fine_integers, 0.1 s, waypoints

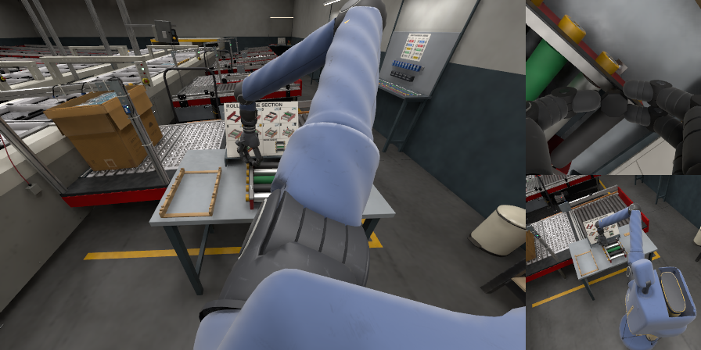R 371 -883 98, 0 1 -100, 86 -51 -1, 24, tips 0 -26 158, 15 20 159, -15 23 159. Base. Head -74 37. Camera 76 -94 652, 22 -77 -60, -96 -28 0
37050,-88281,9762,-27155,-15572,-59,2426,0,-2550,15765,1517,1957,15903,-1517,2295,15913,0,0,0,-12883,6398

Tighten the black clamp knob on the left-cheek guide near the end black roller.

37119,-88124,9859,-27142,-15573,-47,3674,0,-3150,15865,1517,2757,16003,-1517,2995,16013,12,18,10,-12747,6419
